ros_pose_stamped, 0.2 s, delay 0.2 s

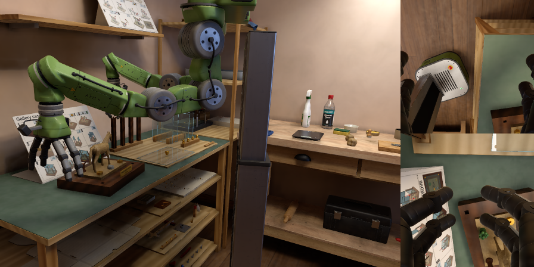R 531 -288 1062, -3 -10 -99, -94 35 0, 30, tips 18 -23 146, 18 23 147, -18 23 146, -18 -23 146. L 440 450 1046, 0 0 -100, 92 -39 0, 126, tips 18 74 147, 18 -74 147, -18 -74 147, -18 74 147. Base. Camera -18 1244 1356, 8 -97 -23, -99 -10 4
right_pose: {position: {x: 0.5309, y: -0.2878, z: 1.0619}, orientation: {x: 0.567, y: -0.822, z: 0.031, w: 0.042}}
right_gripper: {position: 0.0302}
right_thumb: {thumb_x: 0.0182, thumb_y: -0.0231, thumb_z: 0.1465}
right_index: {index_x: 0.0184, index_y: 0.0232, index_z: 0.1467}
right_middle: {middle_x: -0.0184, middle_y: 0.0228, middle_z: 0.1464}
right_ring: {ring_x: -0.0184, ring_y: -0.0227, ring_z: 0.1464}
left_pose: {position: {x: 0.4398, y: 0.4496, z: 1.0457}, orientation: {x: 0.835, y: 0.551, z: -0.002, w: 0.000}}
left_gripper: {position: 0.1261}
left_thumb: {thumb_x: 0.0184, thumb_y: 0.0740, thumb_z: 0.1466}
left_index: {index_x: 0.0184, index_y: -0.0741, index_z: 0.1465}
left_middle: {middle_x: -0.0184, middle_y: -0.0741, middle_z: 0.1465}
left_ring: {ring_x: -0.0184, ring_y: 0.0741, ring_z: 0.1465}
base: {forward: 0.0000, left: 0.0000, turn_left: 0.000}

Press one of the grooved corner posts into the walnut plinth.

right_pose: {position: {x: 0.5835, y: -0.3704, z: 1.0559}, orientation: {x: 0.552, y: -0.833, z: 0.024, w: 0.037}}
right_gripper: {position: 0.0306}
right_thumb: {thumb_x: 0.0182, thumb_y: -0.0235, thumb_z: 0.1464}
right_index: {index_x: 0.0184, index_y: 0.0235, index_z: 0.1468}
right_middle: {middle_x: -0.0184, middle_y: 0.0235, middle_z: 0.1463}
right_ring: {ring_x: -0.0184, ring_y: -0.0225, ring_z: 0.1463}
left_pose: {position: {x: 0.4398, y: 0.4493, z: 1.0458}, orientation: {x: 0.835, y: 0.551, z: -0.002, w: 0.000}}
base: {forward: 0.0001, left: 0.0000, turn_left: 0.000}
